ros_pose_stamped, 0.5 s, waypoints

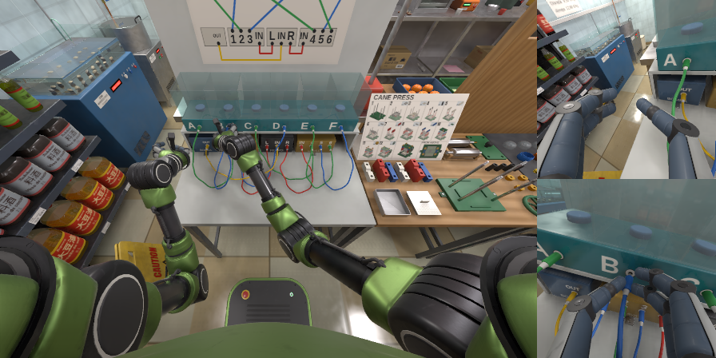R 719 182 994, 93 12 -34, 21 -94 25, 8, tips 0 -9 146, 12 20 147, -12 11 145. L 579 364 1027, 77 54 -34, 40 -83 -40, 27, tips 0 22 146, 12 -21 147, -12 -21 147. Base. Head 0 55. Camera 106 2 1503, 57 0 -82, 0 -100 0
right_pose: {position: {x: 0.7186, y: 0.1823, z: 0.9942}, orientation: {x: 0.802, y: 0.161, z: 0.574, w: 0.043}}
right_gripper: {position: 0.0077}
right_thumb: {thumb_x: 0.0000, thumb_y: -0.0094, thumb_z: 0.1461}
right_index: {index_x: 0.0115, index_y: 0.0196, index_z: 0.1468}
right_middle: {middle_x: -0.0115, middle_y: 0.0111, middle_z: 0.1450}
left_pose: {position: {x: 0.5795, y: 0.3644, z: 1.0273}, orientation: {x: -0.815, y: -0.068, z: -0.498, w: 0.287}}
left_gripper: {position: 0.0265}
left_thumb: {thumb_x: 0.0000, thumb_y: 0.0224, thumb_z: 0.1455}
left_index: {index_x: 0.0115, index_y: -0.0211, index_z: 0.1468}
left_middle: {middle_x: -0.0115, middle_y: -0.0215, middle_z: 0.1467}
base: {forward: 0.0000, left: 0.0000, turn_left: 0.000}
head: {pan: -0.002, tilt: 0.958}

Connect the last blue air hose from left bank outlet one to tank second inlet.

right_pose: {position: {x: 0.7256, y: 0.1841, z: 0.9928}, orientation: {x: 0.787, y: 0.247, z: 0.542, w: 0.162}}
right_gripper: {position: 0.0000}
right_thumb: {thumb_x: 0.0000, thumb_y: 0.0044, thumb_z: 0.1404}
right_index: {index_x: 0.0115, index_y: 0.0191, index_z: 0.1467}
right_middle: {middle_x: -0.0115, middle_y: -0.0092, middle_z: 0.1350}
left_pose: {position: {x: 0.5795, y: 0.3643, z: 1.0273}, orientation: {x: -0.815, y: -0.068, z: -0.498, w: 0.287}}
left_thumb: {thumb_x: 0.0000, thumb_y: 0.0221, thumb_z: 0.1454}
left_index: {index_x: 0.0115, index_y: -0.0212, index_z: 0.1468}
left_middle: {middle_x: -0.0115, middle_y: -0.0213, middle_z: 0.1468}
base: {forward: -0.0002, left: 0.0000, turn_left: 0.000}
